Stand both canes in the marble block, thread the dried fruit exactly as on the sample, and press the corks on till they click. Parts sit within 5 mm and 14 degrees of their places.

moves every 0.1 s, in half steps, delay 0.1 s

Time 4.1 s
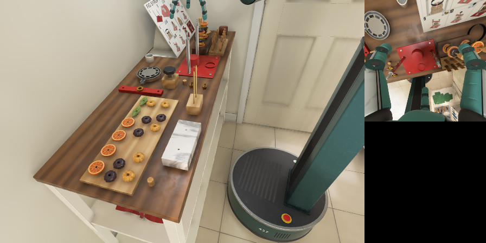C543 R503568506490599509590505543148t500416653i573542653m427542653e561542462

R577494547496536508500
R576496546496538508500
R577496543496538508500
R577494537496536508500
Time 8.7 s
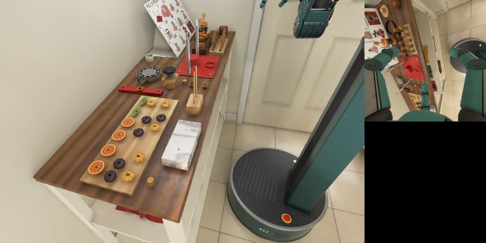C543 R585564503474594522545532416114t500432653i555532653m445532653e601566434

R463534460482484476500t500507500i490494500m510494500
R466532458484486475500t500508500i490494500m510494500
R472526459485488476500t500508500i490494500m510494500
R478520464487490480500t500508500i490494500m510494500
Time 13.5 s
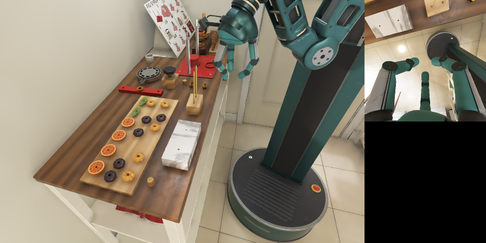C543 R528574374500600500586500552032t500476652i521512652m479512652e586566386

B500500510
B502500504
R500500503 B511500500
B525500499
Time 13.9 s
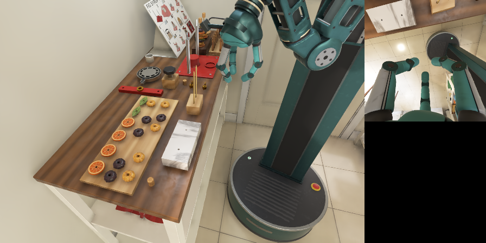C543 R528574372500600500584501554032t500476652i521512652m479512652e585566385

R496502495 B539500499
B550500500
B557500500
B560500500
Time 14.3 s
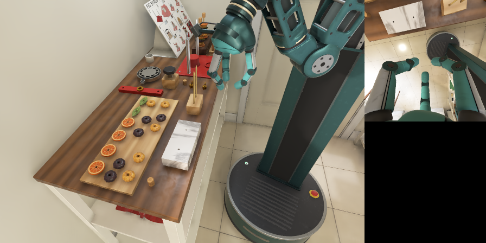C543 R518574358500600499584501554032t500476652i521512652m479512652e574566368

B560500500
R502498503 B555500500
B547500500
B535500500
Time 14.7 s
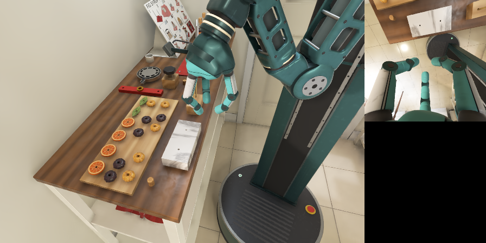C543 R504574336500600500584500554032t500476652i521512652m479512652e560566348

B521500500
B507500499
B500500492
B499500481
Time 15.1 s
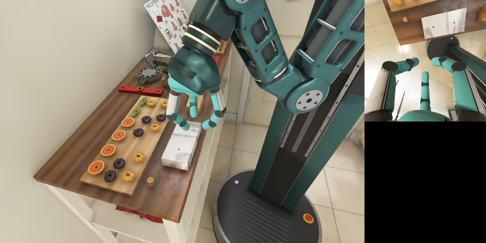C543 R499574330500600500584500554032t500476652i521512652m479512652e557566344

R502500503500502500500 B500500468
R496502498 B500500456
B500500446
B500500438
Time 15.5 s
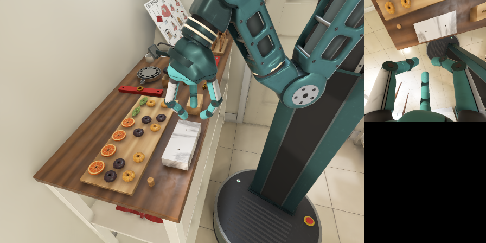C543 R497574340500600500590500544032t500476652i521512652m479512652e555566348

B500500432
B500500427
B500500424
B500500422
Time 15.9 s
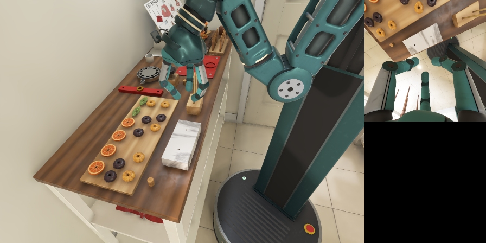C543 R495574360500600500597500524032t500476652i521512652m479512652e553566355

B500500423
B500500425
B500500430
B500500437
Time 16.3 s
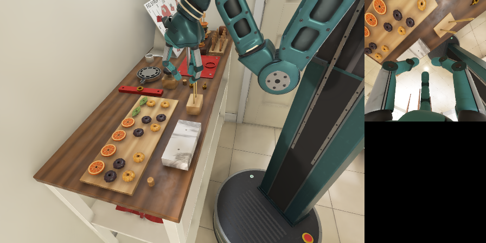C543 R496574381500600500600500501032t500476652i521512652m479512652e552566363

B500500446
B500500456
B500500466
B500500478
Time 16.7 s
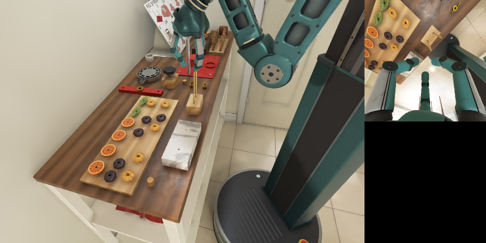C543 R500574395500600500599500486032t500476652i521512652m479512652e553566368

B500500490
R500500497
hold
R499500498
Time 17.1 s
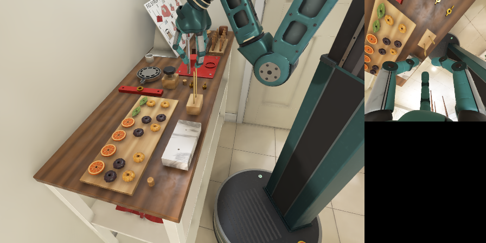C543 R501574397500600500599500483032t500476652i521512652m479512652e553566369

hold
hold
hold
R501504512500496500500
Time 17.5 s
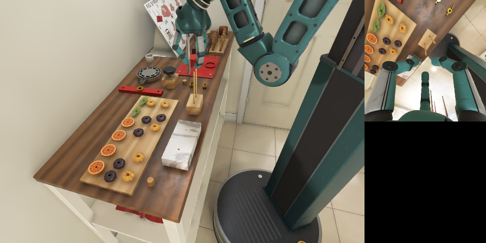C543 R501574397500600500599500483032t500476652i521512652m479512652e553566369

R504510525500492500500
R505518541500488500500
R504522549500484500500
R504530542500486500500
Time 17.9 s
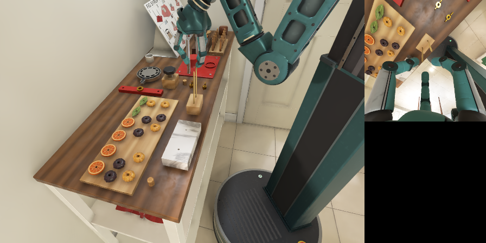C543 R502577405500600500600500492032t500476652i521512652m479512652e554566371

R501540529500492500500
R500552513500496500500
R500562500
R500564497503500500500
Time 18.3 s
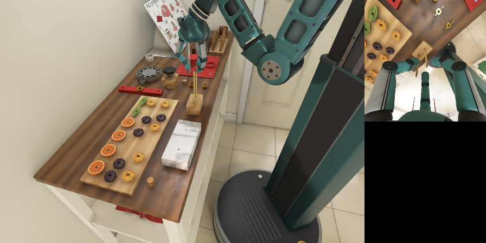C543 R502588409500600499600500496032t500476652i521512652m479512652e558567369

R499560498
R499546498
R499530498
R499516498
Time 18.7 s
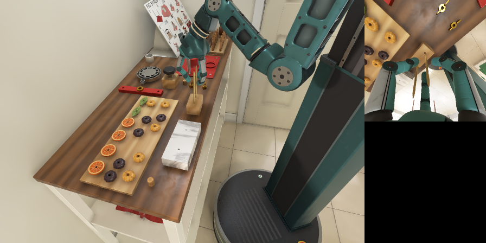C543 R502598408500600500600500496032t500476652i521512652m479512652e562568364

hold
R500500500
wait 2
Rt500505500i497498500m504498500
hold
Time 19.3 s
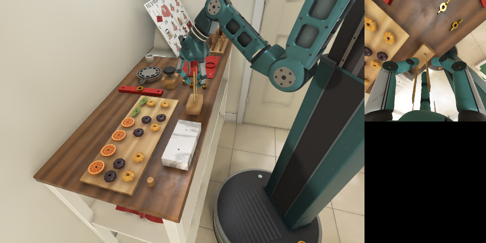C543 R502599408500600501600500496032t500476652i521512652m479512652e562568364

Rt500505500m504497500
Rt500505500i497498500m504497500
Rt500505500i497498500m504497500
Rt500505500i497498500m504497500
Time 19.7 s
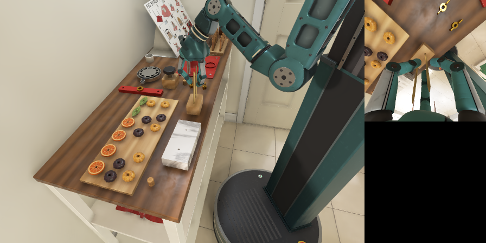C543 R502599408500600501600500496021t500483652i518510652m484509653e562568364

Rt500505500i497498500m505497500
Rt500505500i497498500m505497500
Rt500505500i497498500m505497500
Rt500505500i496498500m505497500
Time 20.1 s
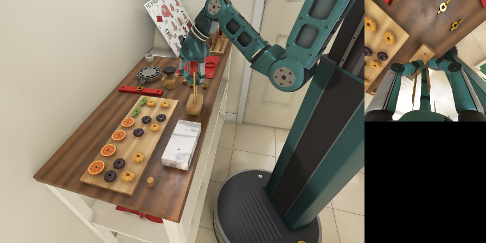C543 R502599408500600501600500496010t500489652i514508652m489506653e562568364

Rt500505500i496498500m505497499
Rt500505500i496498500m505497499
Ri496498500
Rt500502498i496498498m504498498
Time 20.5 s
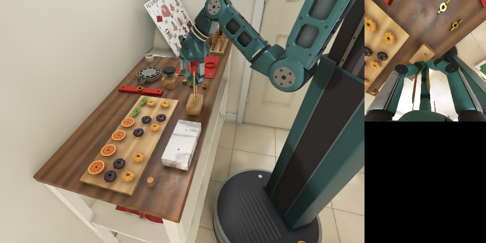C543 R502599408500600501600500496002t500494653i511507653m493504653e562568364

Rt500506496i491495494m509495494
Rt500510494i486492491m514492491
R500492500t500510494
R500476500t500509495
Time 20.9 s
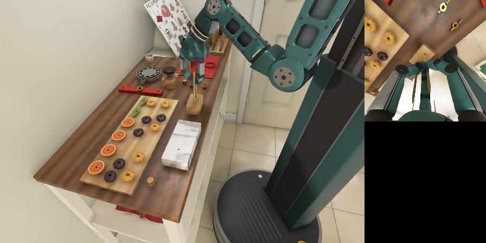C543 R502598408500600500600500496000t500495652i510506652m495503652e562568364

R500458500
R500442500
R493442498
R478454494
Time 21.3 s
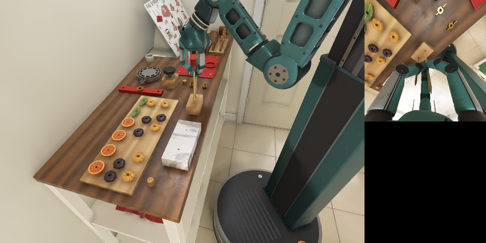C543 R502587408500600501600500496000t500496651i510506652m495503652e558567368

R466474481499498498500
R458490464499492498500
R463500443500484500500
R479502421498478501500
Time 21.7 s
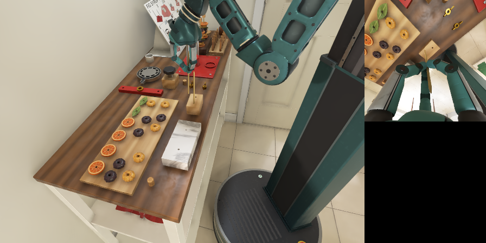C543 R493584401501600501600499502000t500496651i510506652m495503652e553566369

R491504404498472501500
R495504396498468501500
R494504395500466500500t500507496m513494492
R491504394500466500500m513494492
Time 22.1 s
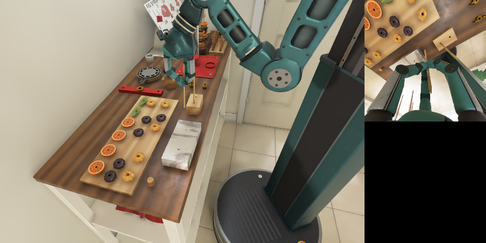C543 R491585379500600501597500525000t500496651i510506652m495503652e556568363

R491504394498466501500m513494492
R491504394498466501500m513494492
R493508400497472500500m513495492
R492514409497480500500i486492491m513495492
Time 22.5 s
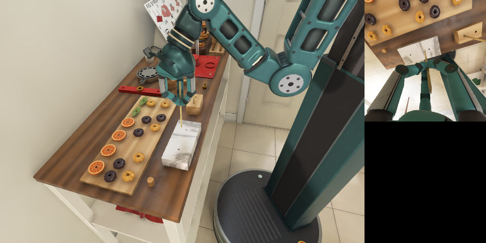C543 R489586357500600501588500547000t500495651i510506652m495503652e557568359

R490516430497488500500m513495492
R492516456498494501500m513495492
R495512476m513495492
R497506490m513495492
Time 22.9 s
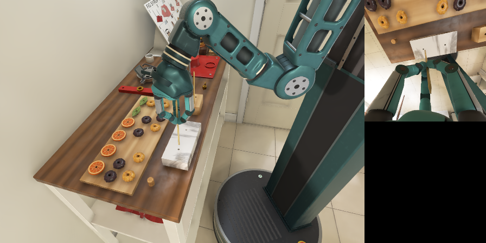C543 R487589346500600500585500552000t500495651i510506652m495503652e557568357

R499502496m513495492
Rm513495492
Rm513495492
Rm513495492
Rt501507496m513496492
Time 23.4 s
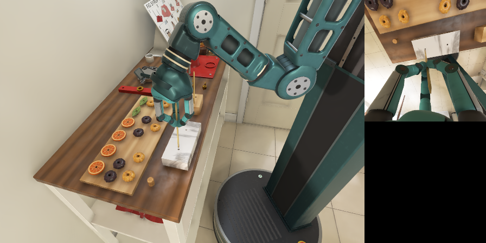C543 R487590345499600500585500552000t500495651i510506652m495503652e558568357

R500500500t501507496m513496492
Rt501507496m513496492
Rt501507496m513496492
Rt501507496m513496492
R499502498503500498500t501507496m513496492
R496508495508500497500t501507496m513496493
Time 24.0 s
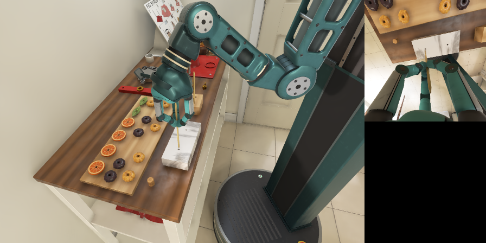C543 R487590345500600501585500552000t500495651i510506652m495503651e557568357

R495510494508500497500t501507496m513496493
R496506495t501507496m513496493
Rt501507496m513496492
Rt501507496m513496492
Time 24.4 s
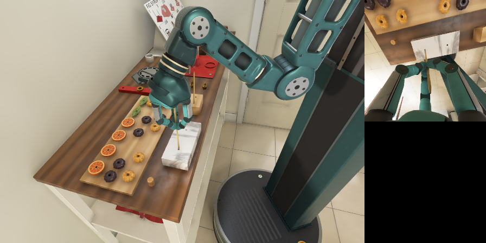C543 R486591344502600504585496552000t500495651i510506652m494503652e556568356

Rt501506497m513496493
Rt501506497i485492491m513496493
Rt501506497i485492491m513496493
Ri485492491m513496493
